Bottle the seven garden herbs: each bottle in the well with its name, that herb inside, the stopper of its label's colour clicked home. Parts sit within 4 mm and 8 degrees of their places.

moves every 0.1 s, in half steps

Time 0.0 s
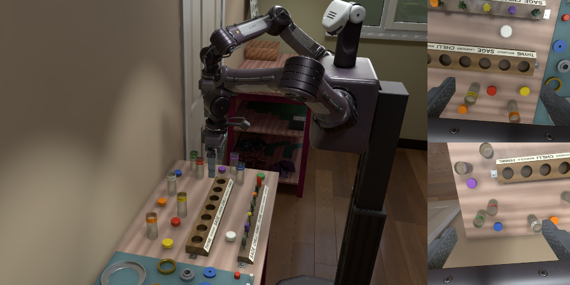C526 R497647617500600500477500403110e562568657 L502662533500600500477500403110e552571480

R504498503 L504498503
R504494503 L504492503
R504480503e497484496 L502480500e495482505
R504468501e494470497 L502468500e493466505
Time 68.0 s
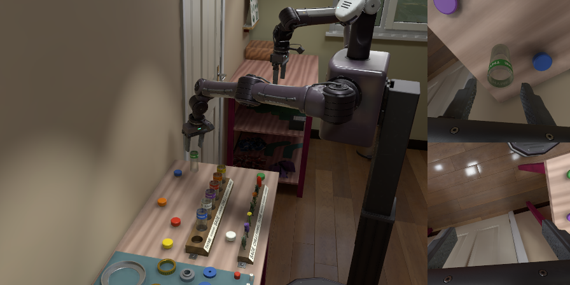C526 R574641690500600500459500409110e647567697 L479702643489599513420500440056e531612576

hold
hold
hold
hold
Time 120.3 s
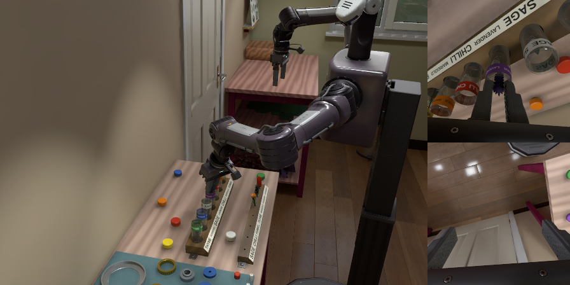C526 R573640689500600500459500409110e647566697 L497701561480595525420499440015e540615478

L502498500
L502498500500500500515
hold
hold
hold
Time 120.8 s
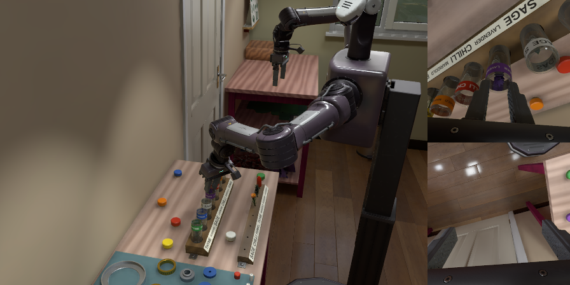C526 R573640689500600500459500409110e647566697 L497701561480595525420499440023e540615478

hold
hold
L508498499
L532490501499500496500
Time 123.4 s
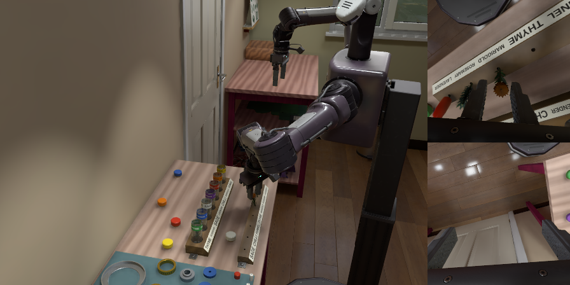C526 R574640689500600500459500409110e647566697 L538710565503597522421516441030e540620479

L500500500
L500500500500500500497
hold
hold
hold
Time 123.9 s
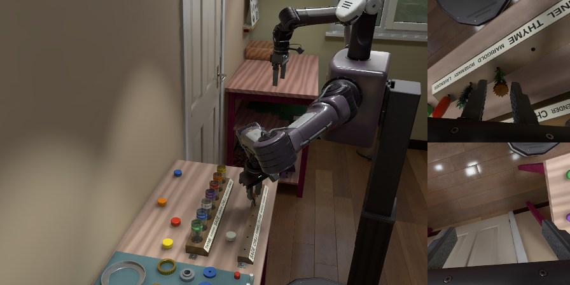C526 R573640689500600500459500409110e647566697 L538711565504597522421516441030e539620479

hold
L502498498500500502497
hold
L502500498500500500497
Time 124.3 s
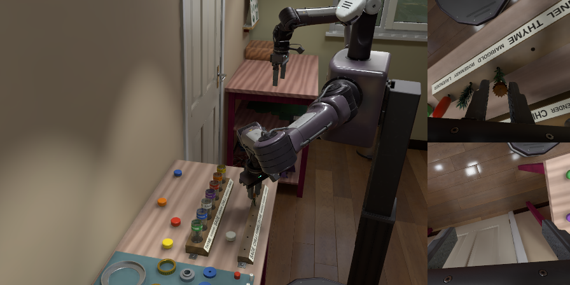C526 R574640689500600500459500409110e647566697 L538710565503598522421516441024e539620479

hold
L502500500500500500497
hold
hold
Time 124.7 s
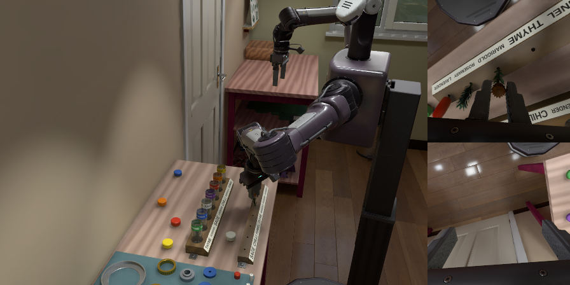C526 R573640689500600500459500409110e647566697 L538711565503598522421516441018e539620479

L500494498
L496470497502500500497
L488444502500500502496
L469438520497500504500
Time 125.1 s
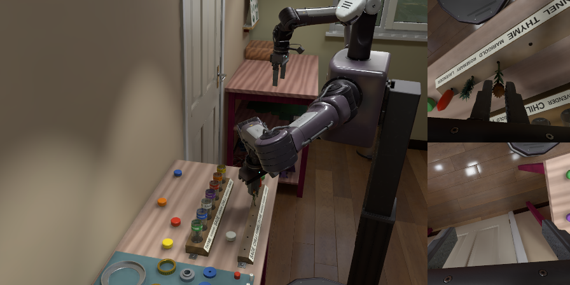C526 R573640689500600500459500409110e647566697 L536704565502597522421515441015e540618479

L449440541495500507500
L438446551493500507500e444488562
L433448555495500507500e448476567
L433448553495500509500e451458570
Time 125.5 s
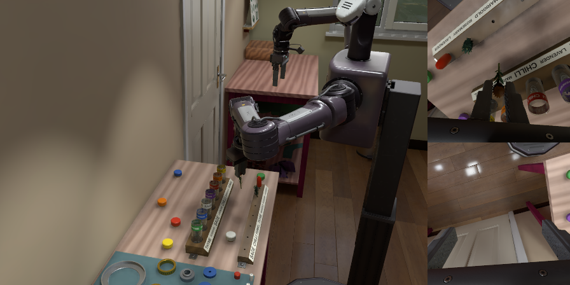C526 R573641689500600500459500409110e647566697 L525693574498598519420510440015e529615491

L438450551495500509500e457446568
L440454550495500507500e467438570
L442464548495500507500e473432571
L454488536497500508500e484452556
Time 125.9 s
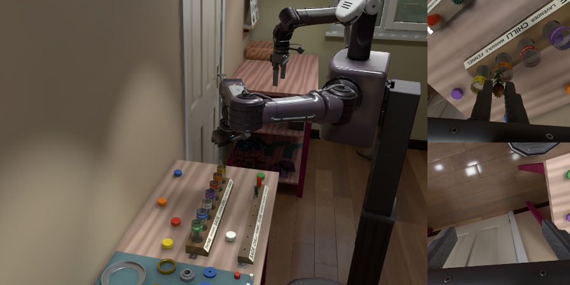C526 R574640689500600500459500409110e647567697 L510683586492599515420503440015e522601506

L468508524499500506500
L487510508
L498504498
L503500496500500500500
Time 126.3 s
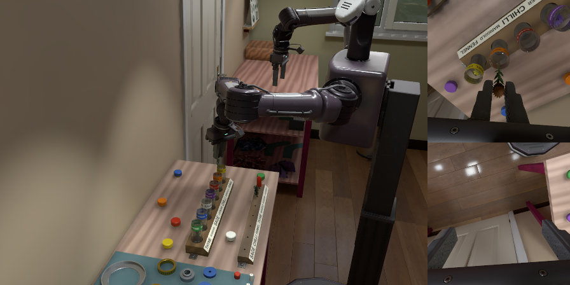C526 R573641690500600500459500409110e648567697 L504684591489599513420499440015e520599510

hold
L502498498
hold
hold
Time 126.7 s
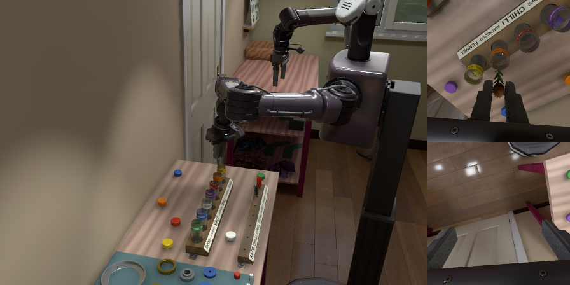C526 R574640690500600500459500409110e647567697 L505684591489599513420499440015e520599510

hold
L501498496
hold
hold
hold
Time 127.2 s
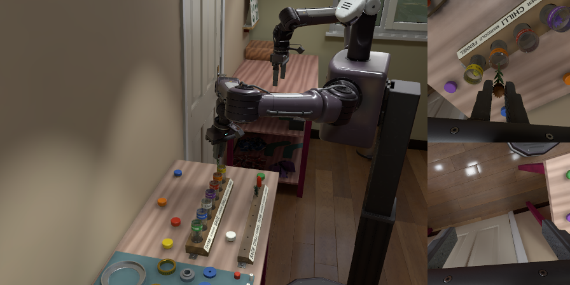C526 R574640689500600500459500409110e647567697 L504684590489599513420499440015e520599510

L503516496503500505500
L505532495505500507500
L505540495505500505500
L502542498
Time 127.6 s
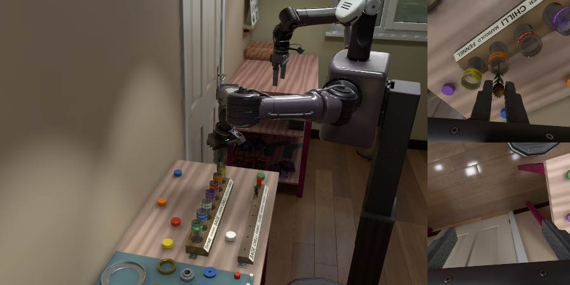C526 R574640690500600500459500409110e647567697 L505690590486598516420498440015e521602508

L502544498
L502542498
L500534500
L500526498
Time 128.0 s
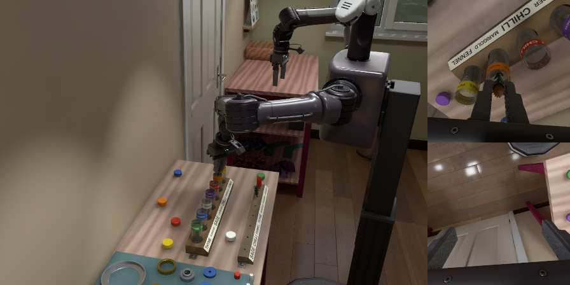C526 R573641690500600500459500409110e647567697 L505699590486598516420498440015e520607509

L504514499
Le497496506
hold
L500498498
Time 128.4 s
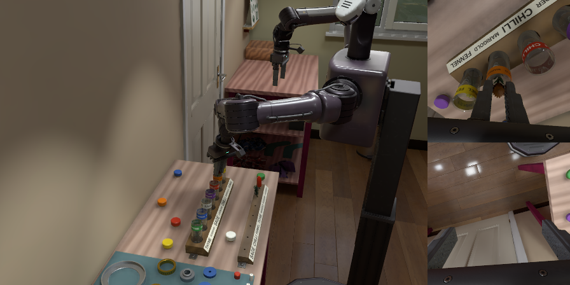C526 R574640689500600500459500409110e647566697 L505701590486598516420499440015e520607510

L500500498500500502515
hold
hold
hold
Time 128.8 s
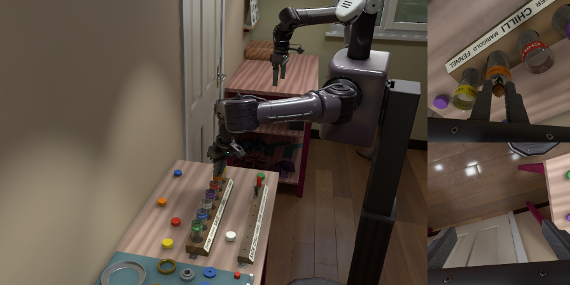C526 R574641690500600500459500409110e647566697 L505701590485598516420498440016e520607510

hold
hold
L507498497502500498500
L532494489503500496500
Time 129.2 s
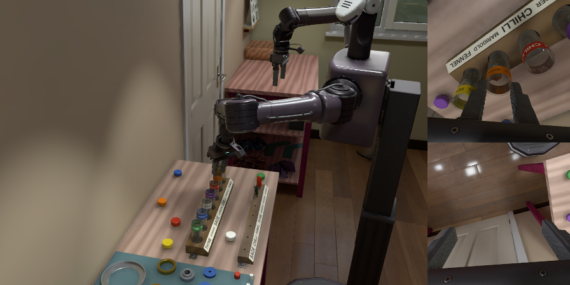C526 R574640690500600500459500409110e647566697 L505701590485598516420498440030e520607509

L561492481503500494500
L583500474503500490500
L597508470504500486500e511508465
L602512469504500486500e513506470
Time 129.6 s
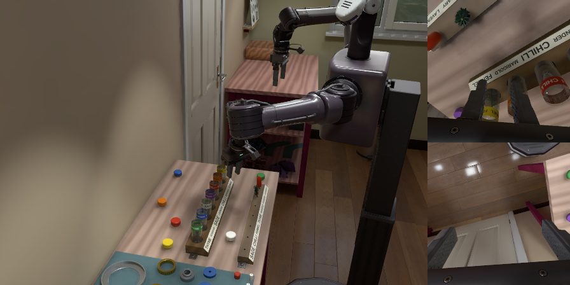C526 R574641689500600500459500409110e647566697 L522701585493598519420506440030e523608502

L596512470504500488500
L579512475503500490500
L557512482503500492500
L532506491501502494500
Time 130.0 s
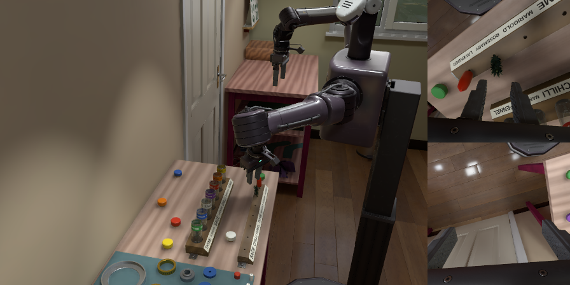C526 R574640689500600500459500409110e647566697 L539704580500598522421513440030e526611496

hold
hold
hold
L504516501
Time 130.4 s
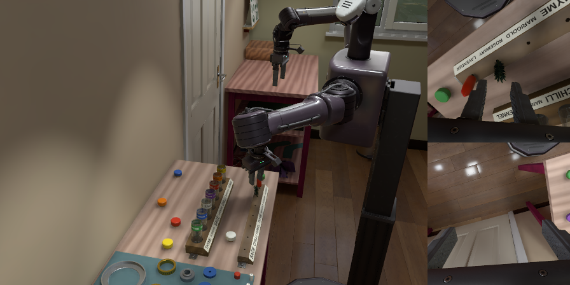C526 R573641690500600500459500409110e647566697 L540704580501598522421514441030e526611496

L506530501502498498500
L508530503
L506522501
L504512499
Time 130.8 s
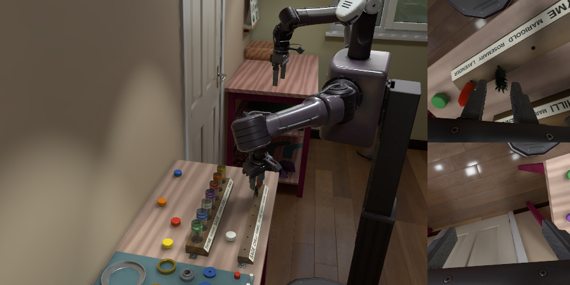C526 R574640689500600500459500409110e647566697 L541710580502597522421515440030e526615497

hold
hold
hold
L500498498500500500497
hold
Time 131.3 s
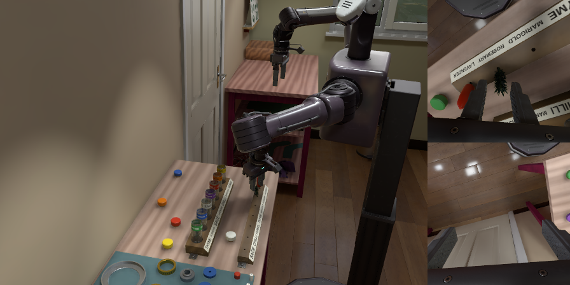C526 R574640689500600500459500409110e647566697 L542711580502597522421515440030e526615497

hold
L502500500
L502500500500500500497
hold
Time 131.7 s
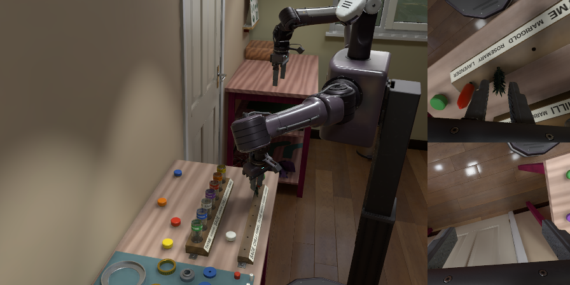C526 R574640689500600500459500409110e647566697 L542711580502597522421515440024e525615497

L502498498500500502497
hold
L502500498500500500497
L500500498
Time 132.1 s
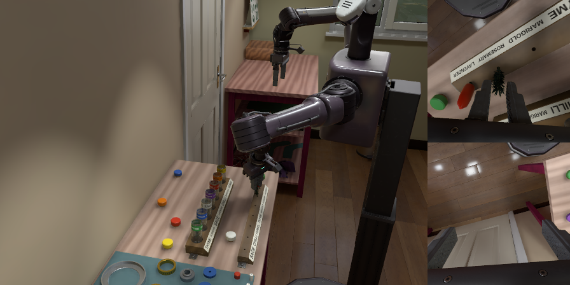C526 R574640689500600500459500409110e647566697 L542711580501598522421515440019e525615498

hold
hold
L499482496500500500497
L493452491500500500496
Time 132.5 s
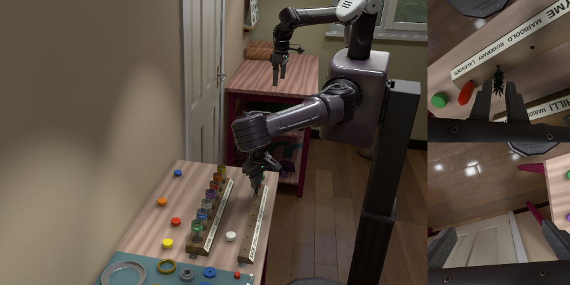C526 R573641690500600500459500409110e647566697 L541708580502597522421515440016e526614497

L478438474500500502500e515462468
L454440453497500506500
L439450436495502505500
L430460429495502505500
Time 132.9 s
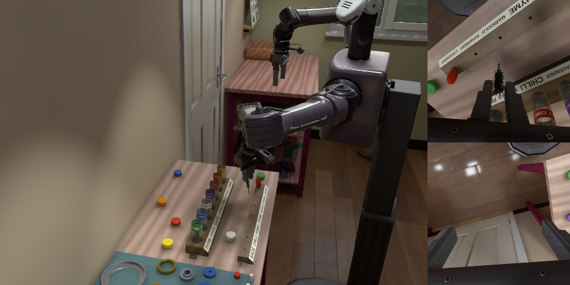C526 R574640690500600500459500409110e647566697 L532696571499598521420512441015e532607486

L426466426497500506500
L426466428497500506500
L428468429495500505500
L430468429495500505500
